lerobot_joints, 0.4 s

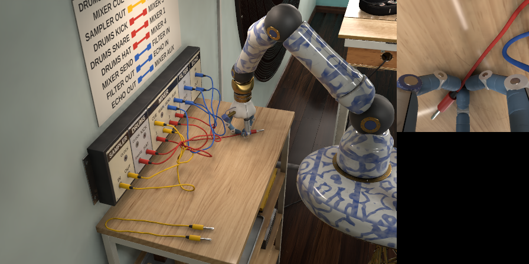R joints -1 43 -31 109 34 38 2, 468 -175 -1, 0 -1 -100, 60 -80 0, 8, tips 0 -12 133, 11 6 133, -10 6 133. Torso joints 581. Base. Camera 90 1079 896, 33 -76 -56, -93 -37 -5
{"j1.pos": -1.2, "j2.pos": 42.8, "j3.pos": -30.9, "j4.pos": 108.7, "j5.pos": 34.0, "j6.pos": 37.7, "j7.pos": 2.4, "grip.pos": 5, "thumb_x.pos": 0.0, "thumb_y.pos": -11.7, "thumb_z.pos": 132.6, "index_x.pos": 10.5, "index_y.pos": 6.3, "index_z.pos": 132.7, "middle_x.pos": -10.0, "middle_y.pos": 6.0, "middle_z.pos": 132.7, "t1.pos": 581.2, "forward.pos": 0.0, "left.pos": 0.0, "turn_left.pos": 0.0}

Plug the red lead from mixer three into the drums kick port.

{"j1.pos": -1.4, "j2.pos": 42.6, "j3.pos": -31.1, "j4.pos": 108.7, "j5.pos": 33.7, "j6.pos": 38.1, "j7.pos": 2.6, "grip.pos": 0, "thumb_x.pos": 0.0, "thumb_y.pos": -10.6, "thumb_z.pos": 132.3, "index_x.pos": 8.7, "index_y.pos": 5.0, "index_z.pos": 132.3, "middle_x.pos": -4.4, "middle_y.pos": 2.8, "middle_z.pos": 133.0, "t1.pos": 580.9, "forward.pos": 0.2, "left.pos": 0.0, "turn_left.pos": 0.0}
